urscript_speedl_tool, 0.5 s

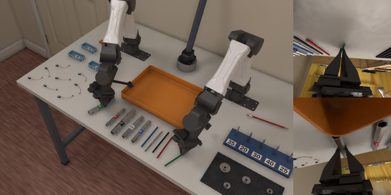R -185 945 854, -39 87 -30, 60 0 -80, 17. L 146 945 602, -46 83 -32, 58 0 -82, 5. Camera 958, 0 73 69, 100 0 0

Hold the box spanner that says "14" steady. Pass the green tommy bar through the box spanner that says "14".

speedl(in_tool([-0.035, 0.004, -0.075, -0.07, 0.01, -0.08]), a=5) # right
rq_move(230) # right
speedl(in_tool([-0.038, -0.032, -0.076, 0.17, 0.05, 0.12]), a=5) # left
rq_move(255) # left
